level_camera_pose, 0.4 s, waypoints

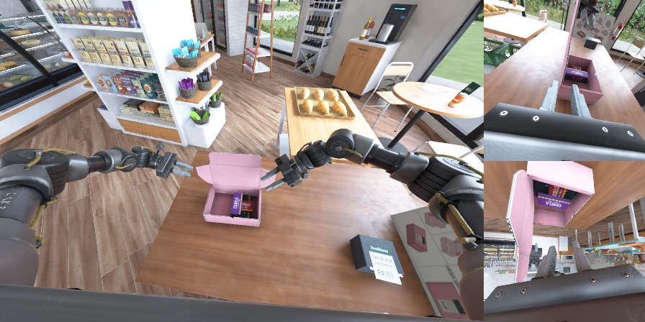R 93 510 356, -79 58 -18, 34 18 -92, 31. L -239 564 461, 94 34 -9, -10 0 -100, 24. Base. Camera 734, 0 73 68, 100 0 0
R523627339421558482534518408031 L440641365594534491490500400024 B500500500

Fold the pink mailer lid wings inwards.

R529615355401511504497503400024
